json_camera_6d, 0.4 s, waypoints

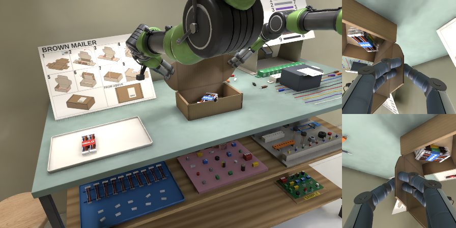R 248 -208 983, -63 58 51, -21 50 -84, 0, tips 0 -8 144, 12 7 146, -12 12 146. L -17 -150 921, 52 35 78, -73 -29 62, 1, tips 0 11 144, 12 -4 145, -12 -11 147. Base. Camera 443, -8 -88 -47
{"right": {"position": [0.248, -0.208, 0.983], "rotation": [0.746, 0.638, 0.193, -0.214, 0.503, -0.837], "gripper": 0.000, "thumb": [0.000, -0.008, 0.144], "index": [0.012, 0.007, 0.146], "middle": [-0.012, 0.012, 0.146]}, "left": {"position": [-0.017, -0.150, 0.921], "rotation": [-0.440, 0.892, -0.105, -0.734, -0.289, 0.615], "gripper": 0.001, "thumb": [0.000, 0.011, 0.144], "index": [0.012, -0.004, 0.145], "middle": [-0.012, -0.011, 0.147]}, "base": [0.000, 0.000, 0.000]}

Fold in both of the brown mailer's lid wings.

{"right": {"position": [0.248, -0.204, 0.976], "rotation": [0.734, 0.664, 0.145, -0.290, 0.499, -0.817], "gripper": 0.000, "thumb": [0.000, 0.000, 0.141], "index": [0.012, 0.000, 0.143], "middle": [-0.012, 0.005, 0.144]}, "left": {"position": [-0.013, -0.147, 0.915], "rotation": [-0.394, 0.910, -0.129, -0.784, -0.259, 0.564], "gripper": 0.000, "thumb": [0.000, 0.003, 0.141], "index": [0.012, 0.001, 0.143], "middle": [-0.012, 0.000, 0.143]}, "base": [0.000, 0.000, 0.000]}
